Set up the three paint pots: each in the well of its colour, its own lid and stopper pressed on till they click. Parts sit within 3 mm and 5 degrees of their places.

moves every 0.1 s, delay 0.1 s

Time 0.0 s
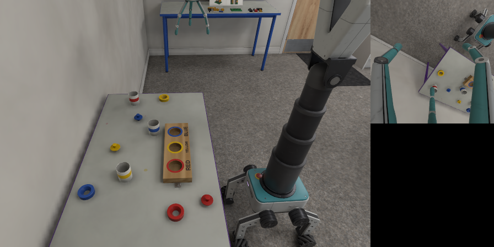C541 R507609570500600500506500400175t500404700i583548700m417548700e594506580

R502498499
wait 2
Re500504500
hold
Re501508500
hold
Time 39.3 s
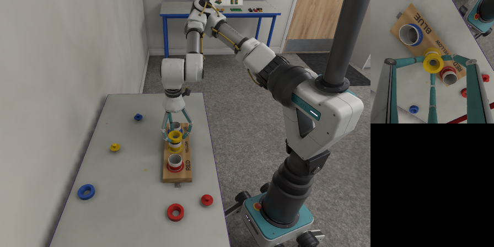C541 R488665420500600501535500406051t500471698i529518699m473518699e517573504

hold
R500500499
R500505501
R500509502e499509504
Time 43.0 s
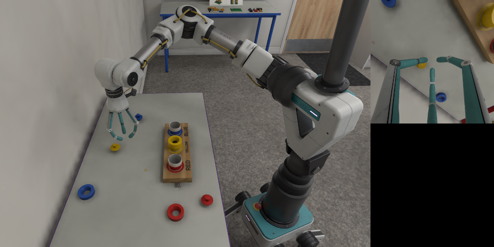C541 R434668423501600500535500406030t500478699i518510699m482511699e501574482

R477518501
R491512500
R498505500
hold
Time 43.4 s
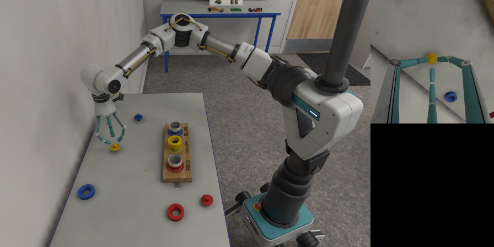C541 R423674423501600500535500406031t500478699i519511700m481511700e496579475

hold
R501506499
R500513498
R501519498
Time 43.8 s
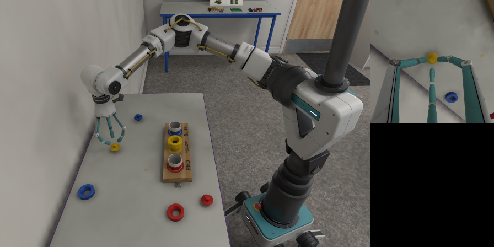C541 R422675423500600500535500406031t500478699i519511700m481511700e496579475

R501520499t500502501i497498500m502498500
R502515500t500504501i495497500m504497500
R501508500t500505500i495497500m504497500
R501503499t500506500i495497500m504498500
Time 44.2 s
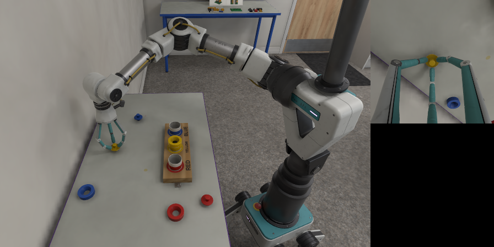C541 R422682423500600500535500406026t500480700i516509700m483510700e495582474

Rt500506500i495497500m504498500
Rt500505500i495497500m504498500
Rt500501500i499500500m504498500
Rt500505498i495497498m505497498
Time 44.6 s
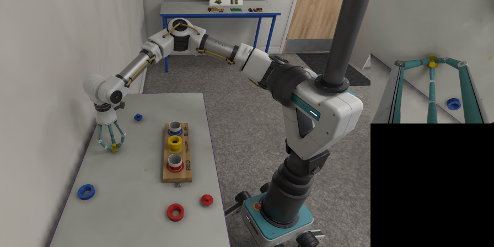C541 R422683423500600500535500406015t500487700i512507700m487507700e495582474

Rt500511496i487492495m512493495
Rt500516494i481489491m518490492
R502499500t500512496i484491493m514492494
R502499501
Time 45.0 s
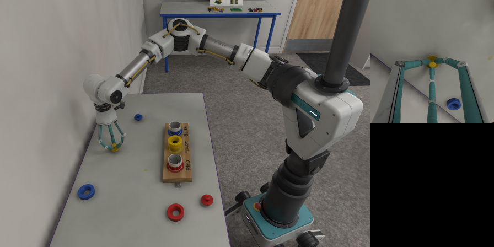C541 R422683423500600500535500406012t500488699i511506700m489507699e495582474

hold
Rt500512496m515491494
hold
Ri484490493m516491493
Rt500513496i483490493
